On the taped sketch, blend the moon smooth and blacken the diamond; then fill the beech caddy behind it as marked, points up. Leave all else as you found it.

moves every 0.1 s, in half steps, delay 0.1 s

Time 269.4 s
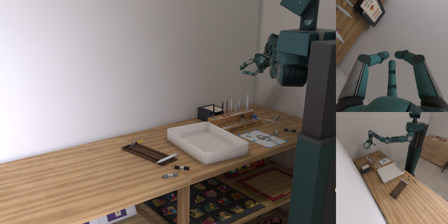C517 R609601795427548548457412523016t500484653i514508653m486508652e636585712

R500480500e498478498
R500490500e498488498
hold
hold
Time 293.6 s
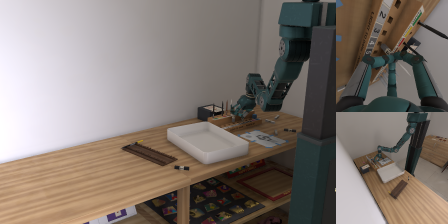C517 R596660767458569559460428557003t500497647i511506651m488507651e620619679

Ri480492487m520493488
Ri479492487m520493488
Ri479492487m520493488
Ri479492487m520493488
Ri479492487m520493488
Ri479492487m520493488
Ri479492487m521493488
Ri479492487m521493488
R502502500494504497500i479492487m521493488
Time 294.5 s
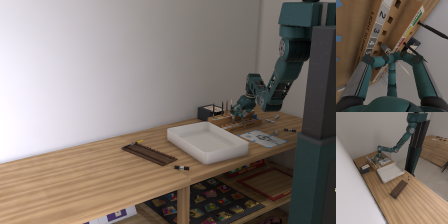C517 R596660767458569559460428557003t500497647i511506651m488507651e620619679

R502504498491506494500i479492487m521493488
R502506500495504495500t500500501i479492487m521493488
R502510500498502498500i479492487m521493488
R500510500i479492487m521493488
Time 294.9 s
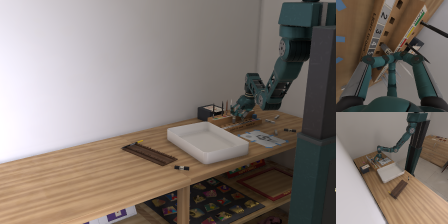C517 R596661767462573557460431561003t500497647i511506651m488507651e619617680

R500510500i479492487m521493488
R500510500t500500499i479492487m521493488
R500510500i479492487m521493488
R500510500i479492487m521493488
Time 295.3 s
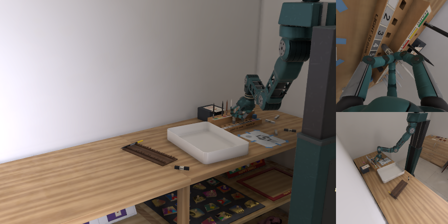C517 R596663767462573557460431561003t500497647i511506651m488507651e619618680

R500510500i479492487m521493488
R500510500t500500501i479492487m521494488
R500510500i479492487m521494488
R500510498i479492487m521494488
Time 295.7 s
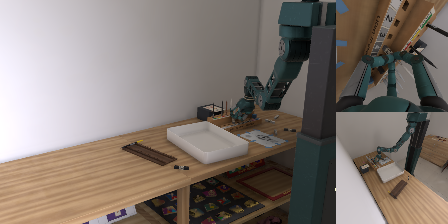C517 R596666767462573557460431561003t500497647i511506651m488507651e619618680

R500508498i479492487m521494488
R500506500i479492487m521494488
Ri479492487m521494488
Ri479492487m521494488
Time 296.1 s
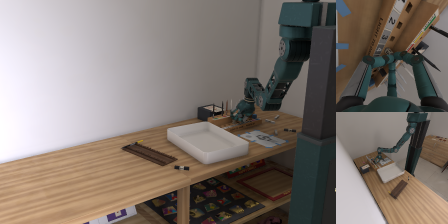C517 R596667767462573557460431561003t500497647i511506651m488507651e619618679

Ri479493487m521494488
Ri484494491m516494492
R498500500i494498497m506498497
R498502500i501500500m499500500
R500502500t500498500
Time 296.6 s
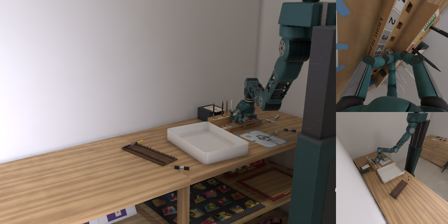C517 R596667767462573557460431561005t500497647i512507652m487508652e619618679

Rt500497500i501501500m499501500
Rt500496500i501501499m499501499
Rt500497500i502501499m498501499
R502496498
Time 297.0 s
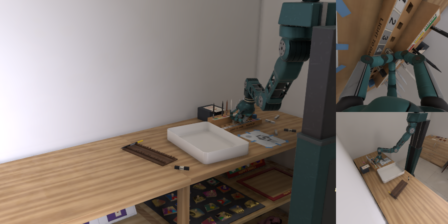C517 R596668767462573557460431561010t500493647i514508651m485509651e619618679

R512478488499504504500t500498500i502501500m498501500
R524458480497512507500t500493503i502501501m499501501
R534454492490528520500t500491504
R539460511483544533500t500491504
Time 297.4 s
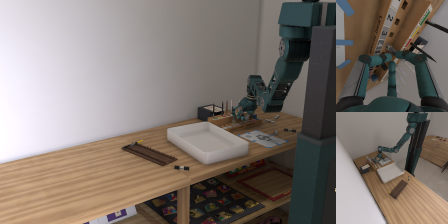C517 R601660765463572559472431567017t500487650i516509652m483510652e622619678

R541466522480552539500i501501501m499500501
R540472524476554538500t500496501
R543470522474552538500t500498501
R545470519474552538500
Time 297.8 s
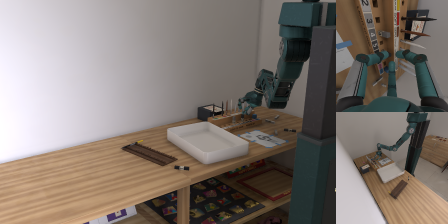C517 R610653770466572561521443579023t500481652i517510652m483510653e629615684

R546470515472550539500
R548468515472550539500
R548466517472550539500
R545468519472550541500
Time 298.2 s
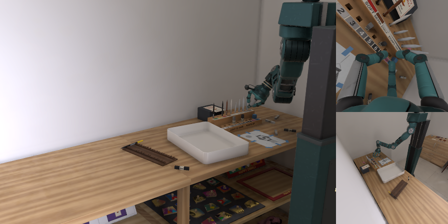C517 R620646773468574559564472571023t500480652i517510652m483510653e637610688

R547468521474550542500
R547466523474550540500
R546468525476550540500
R548470527476550540500
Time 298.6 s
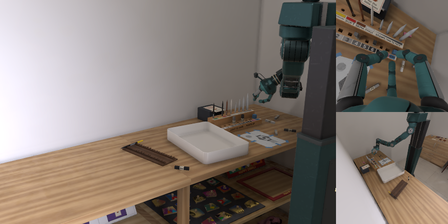C517 R631639778466575556590508543023t500480652i517510652m483510653e646604691

R547470529476550540500
R547470529476550540500
R548470525474550540500
R548470523474550542500
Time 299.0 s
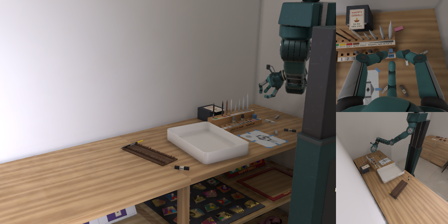C517 R641633784464575555591542503023t500480652i517510652m483510653e652600692

R548470523474548542500
R549470522474546542500
R547470521474546542500
R543472520476544540500
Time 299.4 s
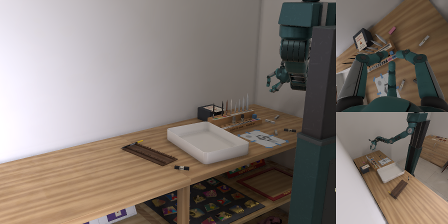C517 R652626789459574553567564463023t500480652i517510652m483510653e658596692

R535476517482536531500
R526484513485526524500
R515492507493514513500
R506496503
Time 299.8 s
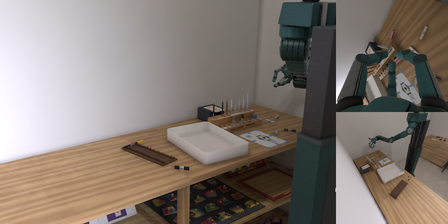C517 R658622792456572554545570444023t500480652i517510652m483510653e660594692

hold
hold
R498502500
R498506500e498508500
R500516500e500518500
